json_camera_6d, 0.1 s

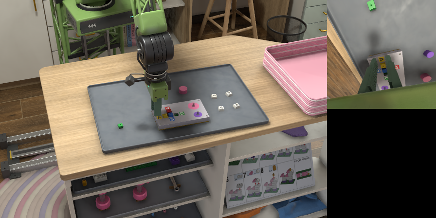R -23 12 1510, 0 78 62, -27 -60 75, 22. Base. Camera 1004, 0 -78 -63
{"arm": {"position": [-0.023, 0.012, 1.510], "rotation": [-0.963, 0.168, -0.209, -0.268, -0.601, 0.753], "gripper": 0.022}, "base": [0.000, 0.000, 0.000]}

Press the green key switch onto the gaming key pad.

{"arm": {"position": [-0.076, 0.017, 1.501], "rotation": [-0.953, 0.192, -0.234, -0.303, -0.597, 0.743], "gripper": 0.028}, "base": [0.000, 0.000, 0.000]}
